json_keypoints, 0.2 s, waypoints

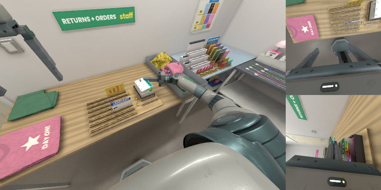R 694 -356 933, 62 77 -16, -6 -15 -99, 2. L 461 153 1279, 0 0 -100, 0 -100 0, 128. Base. Camera 125 -38 1463, 59 -31 -75, -46 -89 0
{"right": {"points": [619.2, -448.3, 951.2, 694.7, -354.6, 943.6, 693.3, -358.0, 921.6]}, "left": {"points": [461.7, 153.2, 1399.4, 461.4, 79.5, 1279.3, 461.4, 227.5, 1279.6]}, "base": [0.0, 0.0, 0.000]}

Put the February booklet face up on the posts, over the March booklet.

{"right": {"points": [619.8, -448.1, 945.7, 695.2, -354.5, 938.0, 694.1, -357.3, 918.2]}, "left": {"points": [461.6, 153.5, 1399.4, 461.4, 79.7, 1279.3, 461.3, 227.7, 1279.5]}}
